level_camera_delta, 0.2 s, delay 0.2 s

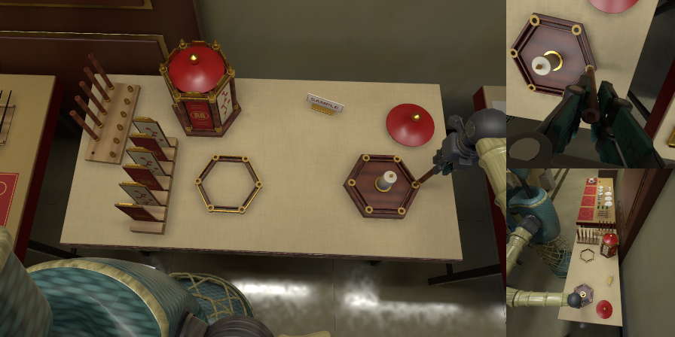R 501 1027 383, 0 100 1, 99 0 -13, 13. Base. Camera 1252, -1 94 34, 100 1 0

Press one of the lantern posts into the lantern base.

R498504499500500500487 B500500500
